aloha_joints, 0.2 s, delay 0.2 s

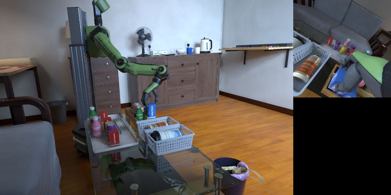R joints 35 34 46 -110 138, 427 -542 566, 6 -9 -99, -95 -30 -3, 42, tips 15 18 124, 24 74 125, 6 75 125, -10 43 56. Torso joints 477. Base. Camera 361 -1727 903, 3 97 -24, 100 -4 -4
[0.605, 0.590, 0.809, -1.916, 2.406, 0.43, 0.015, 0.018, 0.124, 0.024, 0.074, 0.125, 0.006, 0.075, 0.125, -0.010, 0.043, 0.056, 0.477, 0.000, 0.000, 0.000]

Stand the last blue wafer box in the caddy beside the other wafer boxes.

[0.587, 0.561, 0.712, -1.768, 2.452, 0.28, 0.016, 0.029, 0.123, 0.023, 0.069, 0.124, 0.006, 0.069, 0.124, -0.010, 0.043, 0.056, 0.477, 0.000, 0.000, 0.000]
